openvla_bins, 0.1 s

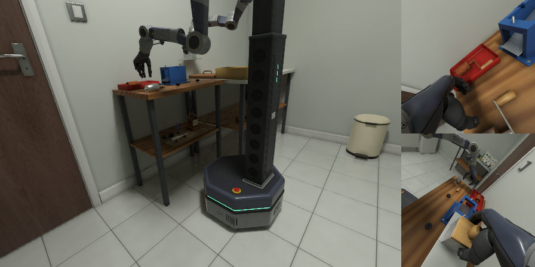R -86 -637 1424, 6 93 37, -67 31 -68, 50, tips 15 13 124, 23 78 125, 6 78 126, -10 43 56, -22 42 50. L -323 -349 1087, 10 94 33, 74 15 -66, 59, tips 15 -10 125, 24 -84 125, 7 -83 125, -10 -40 66, -22 -40 59. Base. Camera 950, -6 -93 -37

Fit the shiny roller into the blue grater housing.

128 128 128 128 128 128 95 128 128 128 128 128 128 128 128 128 128 128 128 128 128 128 140 132 116 130 127 130 161 128 128 128 128 128 128 128 128 128 128 128 128 128 128 128 128 128 128
